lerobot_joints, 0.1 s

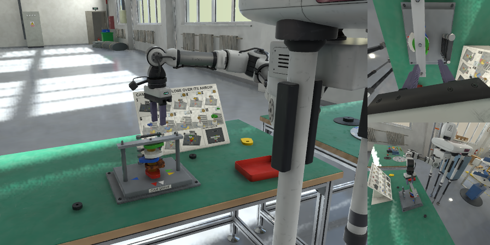R joints 37 100 -82 105 -78 95 -23, 700 143 1049, 0 0 -100, 100 6 0, 46. Torso joints 683. Base. Camera -263 643 1383, 81 -51 -30, -54 -84 -2
{"j1.pos": 36.5, "j2.pos": 100.1, "j3.pos": -81.7, "j4.pos": 105.1, "j5.pos": -77.9, "j6.pos": 95.2, "j7.pos": -23.3, "grip.pos": 42, "t1.pos": 683.2, "forward.pos": 0.0, "left.pos": 0.0, "turn_left.pos": 0.0}

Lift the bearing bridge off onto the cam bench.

{"j1.pos": 32.2, "j2.pos": 100.6, "j3.pos": -83.5, "j4.pos": 106.0, "j5.pos": -77.6, "j6.pos": 92.7, "j7.pos": -6.5, "grip.pos": 42, "t1.pos": 683.1, "forward.pos": -0.2, "left.pos": -0.1, "turn_left.pos": 0.0}
